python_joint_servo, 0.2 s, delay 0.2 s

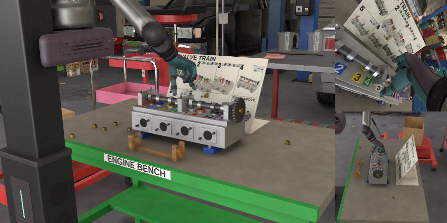R joints -33 75 -50 123 -26 -46 52, 461 -122 184, -2 -25 -97, 100 -6 0, 70, tips 15 -12 123, 15 103 125, 7 44 74, -10 40 66, -21 39 60. Torso joints 916. Base. Camera -714 -904 499, 78 57 -27, 58 -81 -3
arm.servo_j([-0.574, 1.314, -0.871, 2.155, -0.449, -0.800, 0.900])
arm.gripper.move(0.070)
arm.move_thumb(0.015, -0.012, 0.123)
arm.move_index(0.015, 0.103, 0.125)
arm.move_middle(0.007, 0.044, 0.074)
arm.move_ring(-0.010, 0.040, 0.066)
arm.move_little(-0.021, 0.039, 0.060)
torso.move(0.916)
base.move(0.000, 0.000, 0.000)

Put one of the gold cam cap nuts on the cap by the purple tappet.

arm.servo_j([-0.579, 1.262, -0.889, 2.174, -0.489, -0.777, 0.908])
arm.gripper.move(0.071)
arm.move_index(0.015, 0.105, 0.124)
